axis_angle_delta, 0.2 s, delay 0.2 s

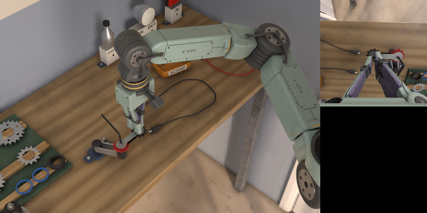R 705 -23 100, 0 0 -100, 32 95 0, 6. Camera 360 633 940, 27 -63 -72, -92 -39 0

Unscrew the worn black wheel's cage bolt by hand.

position: -0.1 0.5 -0.1; rotation: 0.00 0.01 1.00 46.5; gripper: 0.0
